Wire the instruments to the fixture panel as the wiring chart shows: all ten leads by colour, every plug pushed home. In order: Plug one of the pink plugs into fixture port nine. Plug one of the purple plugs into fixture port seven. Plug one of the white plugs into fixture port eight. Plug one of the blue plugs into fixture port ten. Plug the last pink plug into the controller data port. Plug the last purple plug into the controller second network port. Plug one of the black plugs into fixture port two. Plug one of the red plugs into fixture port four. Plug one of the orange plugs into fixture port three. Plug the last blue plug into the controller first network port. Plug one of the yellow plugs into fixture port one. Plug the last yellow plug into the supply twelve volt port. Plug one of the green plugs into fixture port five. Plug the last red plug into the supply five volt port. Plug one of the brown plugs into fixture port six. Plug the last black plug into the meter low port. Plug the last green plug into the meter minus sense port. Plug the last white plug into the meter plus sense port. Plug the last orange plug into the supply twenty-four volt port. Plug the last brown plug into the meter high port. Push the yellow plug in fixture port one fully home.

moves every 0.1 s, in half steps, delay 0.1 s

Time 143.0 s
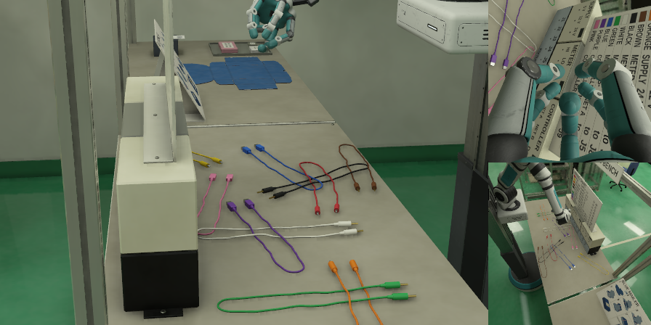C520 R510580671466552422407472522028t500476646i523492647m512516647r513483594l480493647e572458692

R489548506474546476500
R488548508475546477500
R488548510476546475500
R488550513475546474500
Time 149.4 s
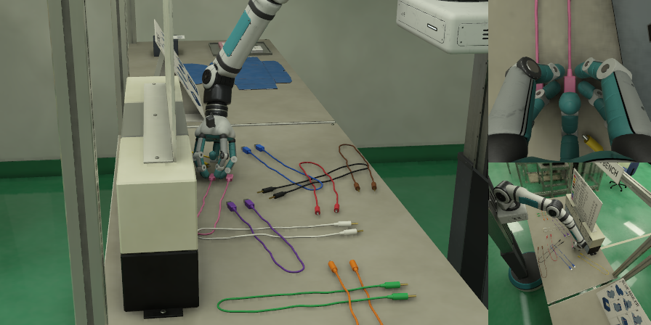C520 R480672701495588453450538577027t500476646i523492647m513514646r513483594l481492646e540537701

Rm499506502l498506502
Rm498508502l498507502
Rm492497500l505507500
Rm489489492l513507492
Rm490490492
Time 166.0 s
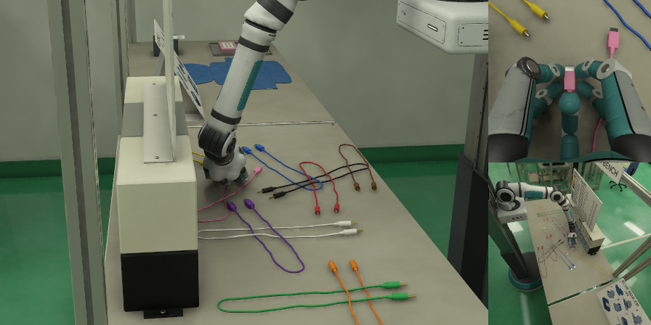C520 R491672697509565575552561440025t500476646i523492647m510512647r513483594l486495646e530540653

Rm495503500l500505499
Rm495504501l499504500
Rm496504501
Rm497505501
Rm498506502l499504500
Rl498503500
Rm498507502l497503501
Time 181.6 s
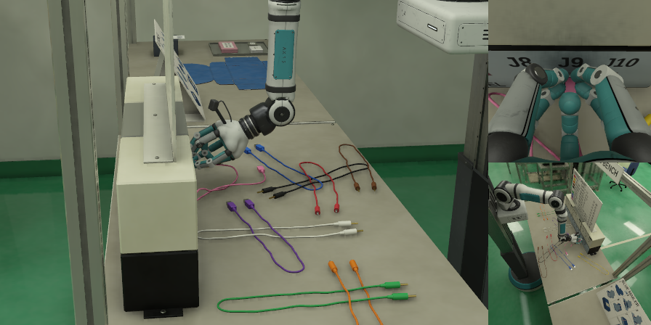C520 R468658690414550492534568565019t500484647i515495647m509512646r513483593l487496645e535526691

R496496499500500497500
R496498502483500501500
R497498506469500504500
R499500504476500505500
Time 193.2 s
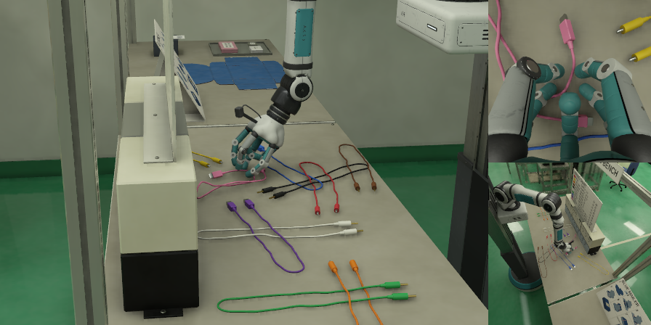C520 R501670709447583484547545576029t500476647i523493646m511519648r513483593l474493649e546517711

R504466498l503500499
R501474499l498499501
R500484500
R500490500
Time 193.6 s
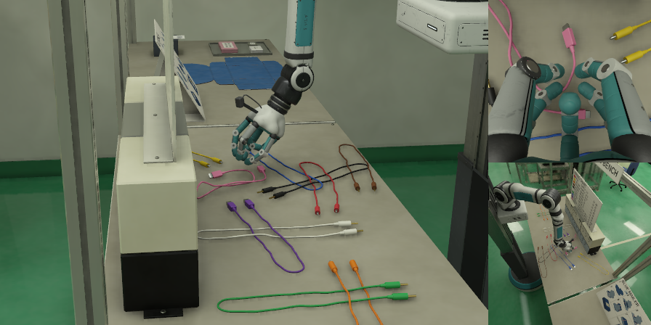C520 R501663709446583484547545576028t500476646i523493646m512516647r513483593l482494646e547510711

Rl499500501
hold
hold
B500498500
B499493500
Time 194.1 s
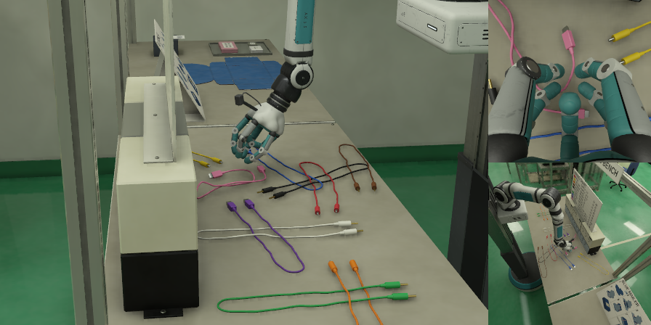C520 R501662709446583484547545576028t500476646i523493646m512516647r513483593l481494647e547509711

B497486500
R503500503 B495478500
B494471501
B493465501
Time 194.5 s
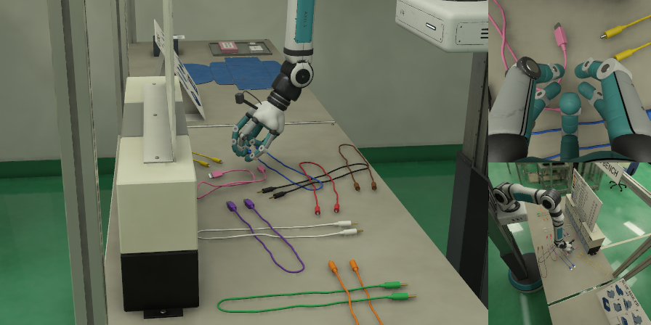C520 R502662714446583484547545576028t500476646i523493646m512516647r513483593l481494647e548509716

B492459501
B492454501
B491450501
B489446501
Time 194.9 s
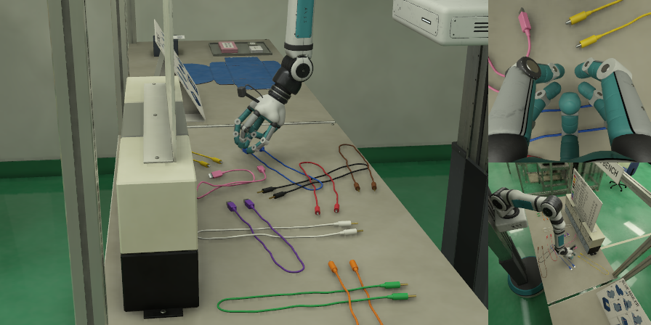C520 R503662734446583484547545576028t500476646i523493646m512516647r513483593l481494647e549509739

B489443501
B489442501
B488441500
B488442501
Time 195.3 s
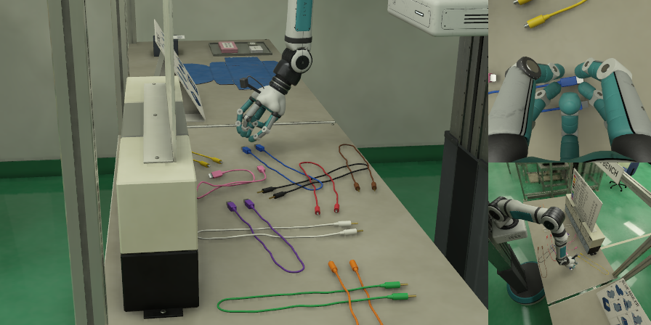C520 R504662756447583483547545576028t500476646i523493646m512516647r513483593l481494647e550509758

B489443501
B490446501
B490449501
B491453501
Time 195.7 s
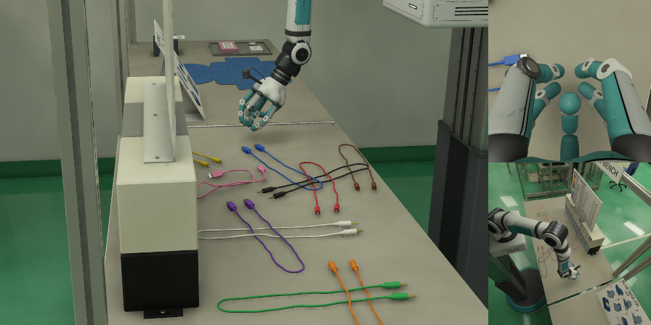C520 R506662781447583483546545576028t500476646i523493646m512516647r513483593l481494647e552510783

B492458500
B493463500
B494470501
B495477501
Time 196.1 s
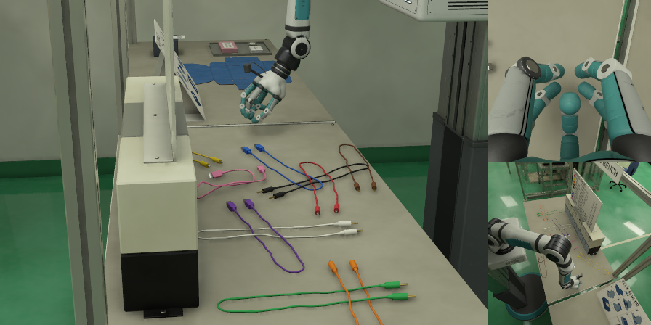C520 R507662802447583483546545576028t500476646i523493646m512516647r513483593l481494647e553509805

B497484500
B499491500
hold
hold
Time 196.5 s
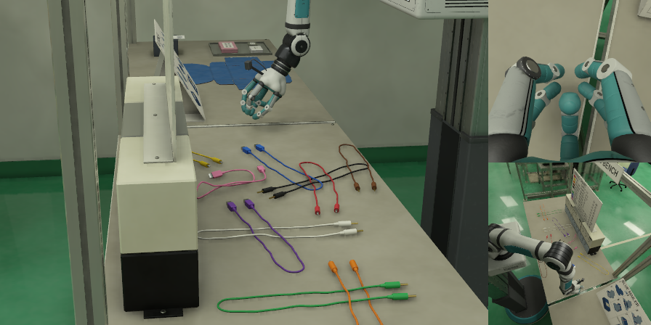C520 R508662808447583483546545576028t500476646i523493646m512516647r513483593l481494647e553509810

hold
hold
hold
R497498486500494500500
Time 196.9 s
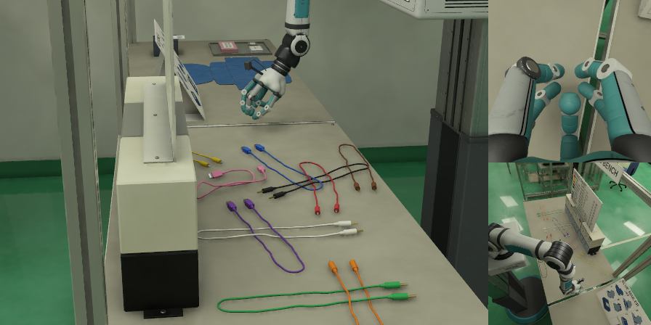C520 R507662807447583483546545576028t500476646i523493646m512516647r513483593l481494647e553510810

R490496469500484500500
R483496448499472501500
R478496430497462503500
R474494413499452504500
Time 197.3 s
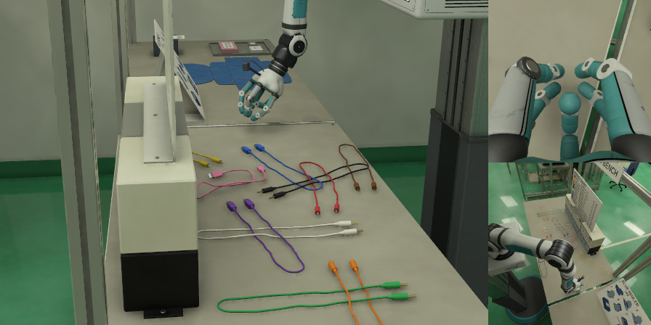C520 R505662801449583477537546581028t500476646i523493646m512516647r513483593l481494647e551510807

R475494403499444504500
R481494400497442503500
R488494401496442502500
R495492408496442502500
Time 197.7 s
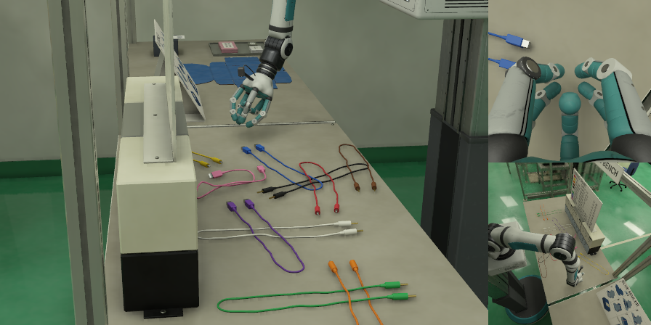C520 R500661780460581458502547588028t500476646i523493646m512516647r513483593l481494647e546511797

R502492415496440502500
R508492420496440502500
R514494426497442500500
R520494431497442500500
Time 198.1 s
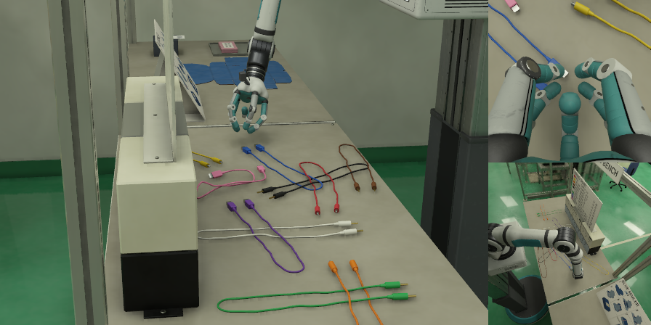C520 R501660759485580441459549577028t500476646i523493646m512516647r513483593l481494647e541513785

R526494437494442500500
R530492444494442500500
R534492452496442499500
R537494458496442499500
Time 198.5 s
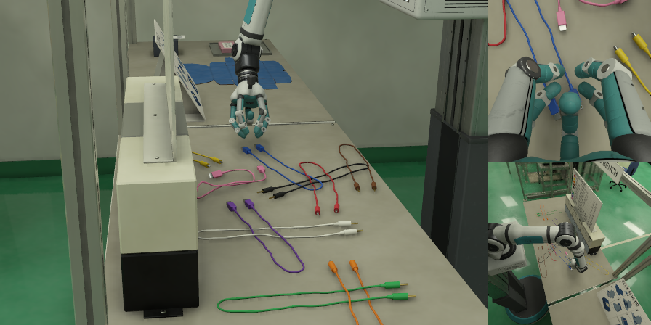C520 R507659747508578438433550555028t500476646i523493646m512516647r513483593l481494647e539515778

R540494463497442497500
R540494469497442497500
R540492474496442499500
R543494480497442497500
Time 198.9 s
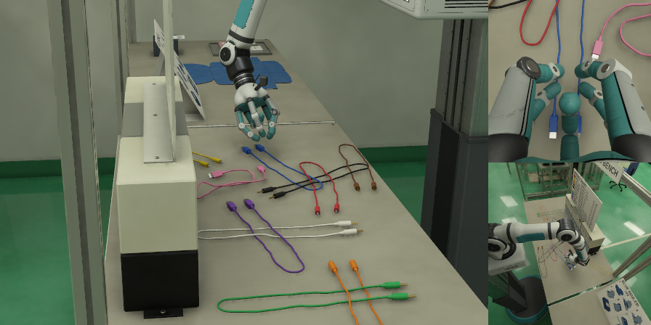C520 R517658738538576448416552515028t500476646i523493646m512516647r513483593l481494647e537518766

R542494484497442497500
R539494490497440497500
R538492494500440497500
R537492496500442497500
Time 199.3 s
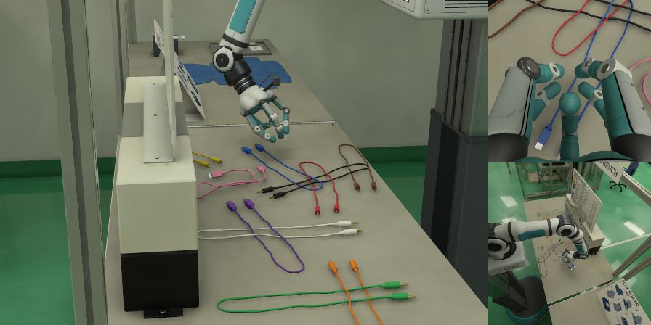C520 R526657736559575469419554476028t500476646i523493646m512516647r513483593l481494647e537519756

R530492497498442496500
R525494499498442496500
R523494499500442497500
R520494499501442496500
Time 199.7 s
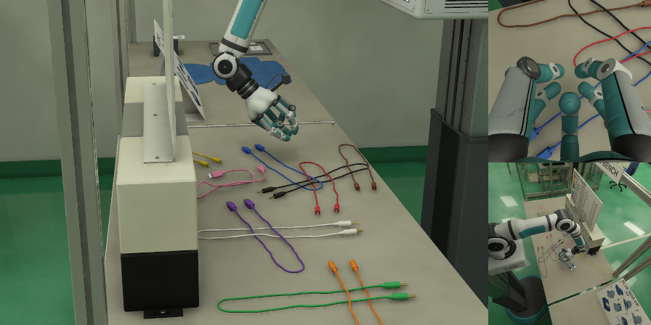C520 R532655736568573493435555447028t500476646i523493646m512516647r513483593l481494647e537520748

R515492498501442496500
R510492495501442499500
R504492493501442499500
R497494489503442497500
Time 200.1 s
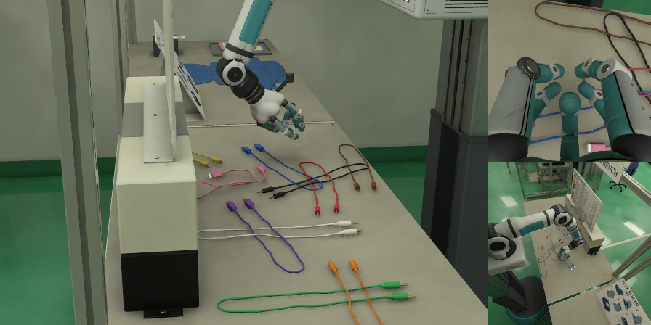C520 R535654736565571527469557424028t500476646i523493646m512516647r513483593l481494647e541519732

R491494483503442497500
R489494476503440497500
R485492469503440497500
R480492463503442497500
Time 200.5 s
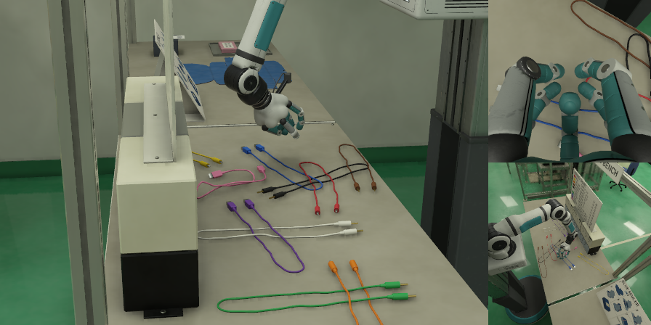C520 R532653732548569554507558419028t500476646i523493646m512516647r513483593l481494647e547520719

R476492456503442500500
R471494446503442500500
R469494436503442500500
R468494429503442500500
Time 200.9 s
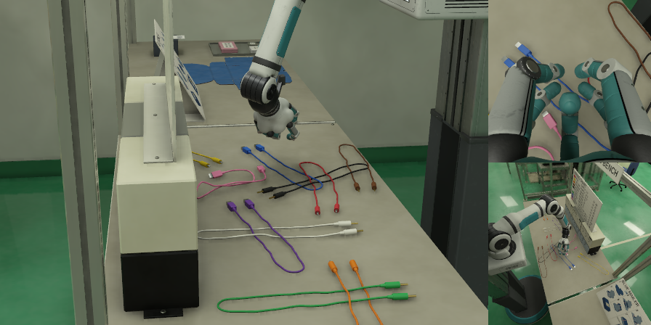C520 R525652721521567571541560431028t500476646i523493646m512516647r513483593l481494647e555522706

R469498425503444500500
R472510430501452501500
R477524443501462501500
R486536462501476501500
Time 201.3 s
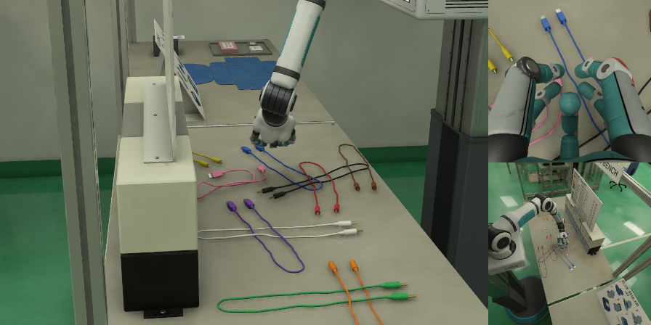C520 R518652707495566575562561451028t500476646i523493646m512516647r513483593l481494647e561525699

R494542480500486500500
R497538494
R501526501
R503512503
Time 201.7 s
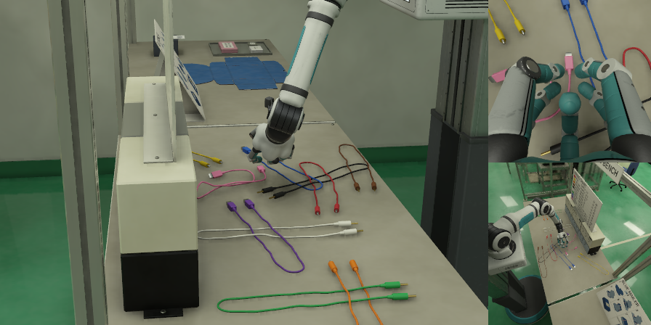C520 R515661701486565575568561459028t500476646i523493646m512516647r513483593l481494647e564537696

hold
hold
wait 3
R502498504
hold
